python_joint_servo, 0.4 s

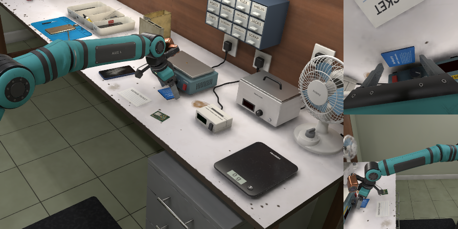R joints -56 45 57 -9 56 22, 692 873 20, 33 24 -91, -60 80 0, 98. Camera 823 -489 816, -7 83 -56, 99 12 6
arm.servo_j([-0.971, 0.778, 0.989, -0.159, 0.983, 0.384])
arm.gripper.move(0.098)

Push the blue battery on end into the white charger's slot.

arm.servo_j([-0.970, 0.782, 0.990, -0.156, 0.984, 0.383])
arm.gripper.move(0.058)
